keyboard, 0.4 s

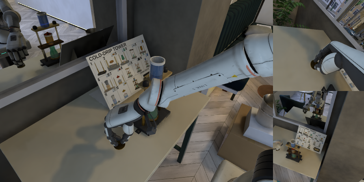R -60 613 424, -2 100 0, -99 -2 12, 1, tips 19 55 177, 35 80 179, 9 74 177, -14 58 82, -31 58 74. Base. Camera 689, 1 64 77, 100 -2 0

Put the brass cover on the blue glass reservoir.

> d18 r89 w22 e8 x1 ring -1 2 -1 little 0 1 -2
